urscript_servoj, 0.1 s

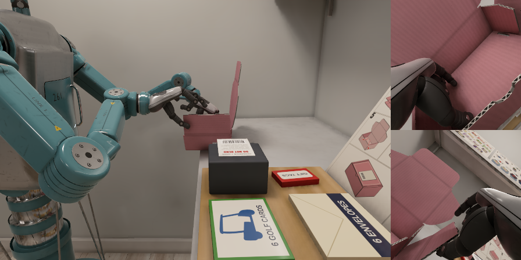R joints 47 23 -72 123 -39 -88 72, 522 -55 955, 75 -1 -66, 66 -4 75, 45, tips 15 5 124, 15 86 125, 7 43 74. L joints 45 14 -23 89 25 -79 4, 605 149 837, 0 -2 -100, -93 36 -1, 41, tips 15 -9 124, 15 -86 126, 6 -44 73. Torso joints 258. Base. Camera 417 -763 1118, 14 95 -28, 99 -16 -4
servoj([0.8273, 0.3958, -1.2496, 2.1538, -0.6845, -1.5364, 1.2652]) # right
rq_move(137) # right
set_thumb([0.015, 0.005, 0.124]) # right
set_index([0.015, 0.086, 0.125]) # right
set_middle([0.007, 0.043, 0.074]) # right
servoj([0.7793, 0.2388, -0.3944, 1.5555, 0.4403, -1.3778, 0.0637]) # left
rq_move(146) # left
set_thumb([0.015, -0.009, 0.124]) # left
set_index([0.015, -0.086, 0.126]) # left
set_middle([0.006, -0.044, 0.073]) # left
set_torso([0.258])
set_base([0.000, 0.000, 0.0000])

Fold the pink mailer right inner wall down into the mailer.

servoj([0.8634, 0.4072, -1.2136, 2.1566, -0.5732, -1.4110, 1.2803]) # right
rq_move(125) # right
set_thumb([0.016, 0.002, 0.124]) # right
set_index([0.015, 0.089, 0.125]) # right
servoj([0.7757, 0.2351, -0.4035, 1.5176, 0.4374, -1.3758, 0.0577]) # left
rq_move(136) # left
set_thumb([0.015, -0.006, 0.124]) # left
set_index([0.015, -0.088, 0.126]) # left
set_middle([0.006, -0.044, 0.072]) # left
set_base([0.000, 0.000, -0.0001])
